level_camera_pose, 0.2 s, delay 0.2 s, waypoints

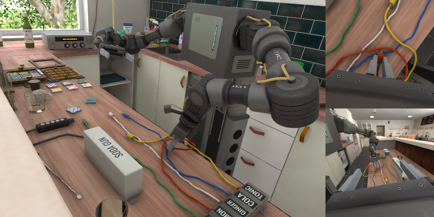R -165 250 1011, 55 7 -83, -81 -21 -55, 110. L 78 491 716, -34 93 16, 43 0 91, 14. Camera 526, 4 43 90, 100 -9 0
R459562503555507417419479445110 L520623429466593516543500591014

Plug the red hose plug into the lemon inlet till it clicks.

L520622429465592517543500590000
